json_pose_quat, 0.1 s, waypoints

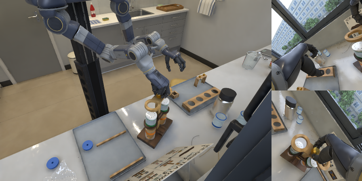R 591 -46 306, -1 1 -100, 98 21 -1, 23, tips 14 27 124, 24 64 126, 7 66 125, -9 41 58, -21 40 52. L 542 201 312, 42 -1 -91, -91 2 -42, 72, tips 15 -3 125, 24 -90 125, 6 -90 125, -10 -40 66, -22 -39 59. Base. Camera 872 -546 800, -51 58 -64, 76 65 -1
{"right": {"position": [0.591, -0.046, 0.306], "rotation": [0.005, -0.629, -0.778, -0.001], "gripper": 0.023, "thumb": [0.014, 0.027, 0.124], "index": [0.024, 0.064, 0.126], "middle": [0.007, 0.066, 0.125], "ring": [-0.009, 0.041, 0.058], "little": [-0.021, 0.040, 0.052]}, "left": {"position": [0.542, 0.201, 0.312], "rotation": [0.152, -0.684, 0.697, -0.156], "gripper": 0.072, "thumb": [0.015, -0.003, 0.125], "index": [0.024, -0.090, 0.125], "middle": [0.006, -0.090, 0.125], "ring": [-0.010, -0.040, 0.066], "little": [-0.022, -0.039, 0.059]}, "base": [0.000, 0.000, 0.000]}

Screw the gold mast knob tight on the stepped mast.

{"right": {"position": [0.591, -0.045, 0.307], "rotation": [0.001, -0.844, -0.537, 0.003], "gripper": 0.008, "thumb": [0.017, 0.041, 0.120], "index": [0.023, 0.058, 0.124], "middle": [0.006, 0.060, 0.123], "ring": [-0.009, 0.041, 0.057]}, "left": {"position": [0.542, 0.201, 0.311], "gripper": 0.073, "index": [0.024, -0.091, 0.125], "little": [-0.021, -0.040, 0.059]}, "base": [0.000, -0.001, 0.000]}
